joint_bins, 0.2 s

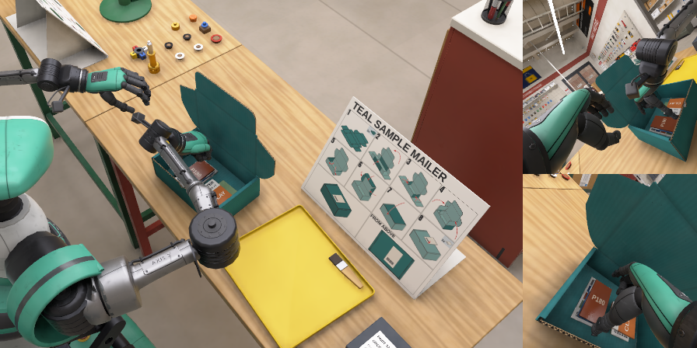R joints 105 22 -94 102 55 -80 83, 541 29 892, 1 0 -100, 100 2 1, 71, tips 15 -12 123, 15 105 124, 6 44 75, -10 40 66, -21 39 60. L joints 89 91 -69 135 85 -25 11, 491 173 1035, 44 -35 -82, -64 52 -57, 37, tips 15 -21 124, 21 -73 125, 4 -73 125, -12 -73 121, -27 -75 109. Torso joints 183. Base. Camera 20 -780 2048, 43 44 -79, 72 -69 0

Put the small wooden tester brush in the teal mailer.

142 136 134 135 144 121 123 147 128 132 128 128 120 128 128 128 128 128 128 128 128 128 128 128 128 128 128 128 128 129 99 128 128 128 128 128 128 128 128 128 128 128 128 128 128 128 128 128 128 128
